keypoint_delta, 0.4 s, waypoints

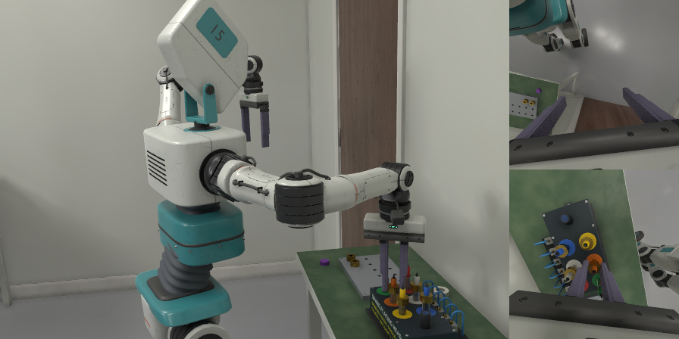R 290 543 1070, 0 100 0, -94 0 33, 26. L -12 309 1732, 0 100 0, -46 0 89, 128. Base. Camera 652, -1 23 97, 100 5 0

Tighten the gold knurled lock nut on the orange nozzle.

R500500499510500485491500515 L500500500 B500500500
